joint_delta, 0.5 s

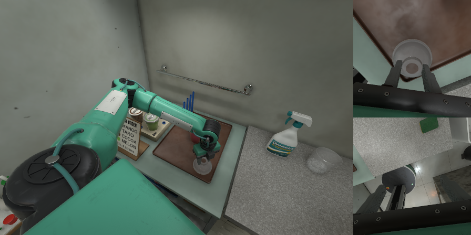R joints -23 133 36 112 -51 81 -140, 489 -309 449, 0 0 -100, 0 -100 0, 110. L joints 77 46 -101 115 -107 75 -48, 485 192 76, 0 0 -100, 87 -49 0, 40. Torso joints 743. Base. Head 40 42. Camera 120 53 691, 57 48 -67, 64 -77 0

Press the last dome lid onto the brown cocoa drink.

L547635528541560531389496 B500500500
